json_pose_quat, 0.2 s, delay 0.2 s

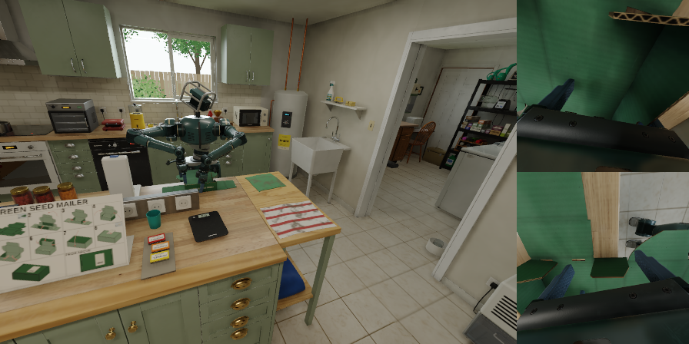R 364 -143 39, 3 3 -100, -97 -24 -4, 110. L 469 -32 16, 1 -24 -97, 100 5 0, 99. Base. Camera 1848 -84 770, -86 30 -42, 30 95 6
{"right": {"position": [0.364, -0.143, 0.039], "rotation": [0.024, -0.788, 0.615, -0.004], "gripper": 0.110}, "left": {"position": [0.469, -0.032, 0.016], "rotation": [0.088, 0.683, 0.720, -0.085], "gripper": 0.099}, "base": [0.000, 0.000, 0.000]}

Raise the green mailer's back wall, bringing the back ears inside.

{"right": {"position": [0.363, -0.124, 0.039], "rotation": [0.033, -0.802, 0.597, -0.004]}, "left": {"position": [0.467, -0.032, 0.007], "rotation": [0.092, 0.684, 0.720, -0.077], "gripper": 0.100}}
